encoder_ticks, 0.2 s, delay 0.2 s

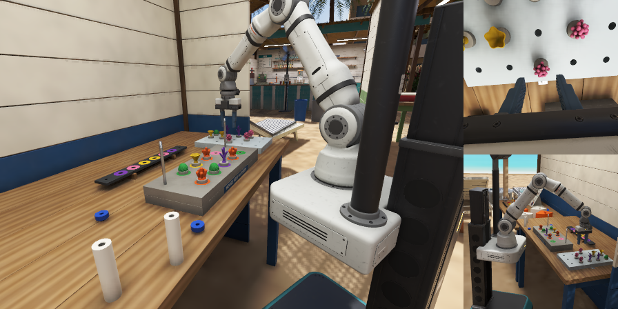R joints -1 29 97 0 55 -119, 609 10 113, 0 0 -100, -87 -50 0, 44. Torso joints 419. Base. Camera -263 633 314, 77 -56 -31, -59 -80 -2
2037,2377,3147,2050,2669,692,44,419,0,0,2048

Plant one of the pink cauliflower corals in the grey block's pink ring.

2036,2416,3176,2050,2600,693,43,419,0,0,2048
